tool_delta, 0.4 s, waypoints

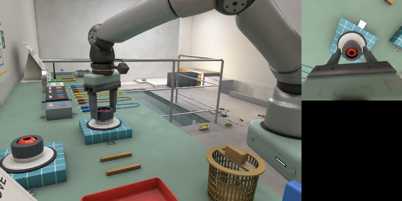R -141 211 639, 0 100 0, -55 0 -84, 70. Camera 283, 1 26 97, 100 -3 0

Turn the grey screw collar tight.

R501501500500500404500
